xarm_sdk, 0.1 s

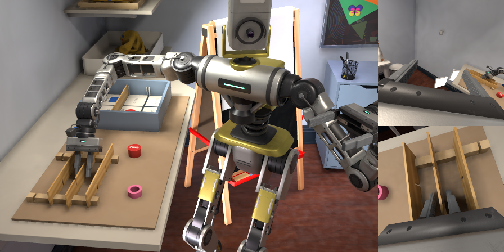R 474 -370 43, 49 24 -84, 44 -90 0, 26. L 379 377 369, 83 -55 -7, -56 -83 -1, 110. Base. Camera 1273 565 859, -74 -47 -48, -53 85 -1
right.set_servo_cartesian([474.0, -370.0, 43.3, -179.8, -32.8, 25.8])
right.set_gripper_position(204)
left.set_servo_cartesian([379.5, 377.4, 368.9, -175.3, -86.0, -38.5])
left.set_gripper_position(850)
base.move(0.0, 0.0, 0.0)

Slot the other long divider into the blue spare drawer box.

right.set_servo_cartesian([474.0, -370.0, 43.5, -179.9, -32.8, 25.8])
right.set_gripper_position(3)
base.move(-0.2, 0.0, 0.0)
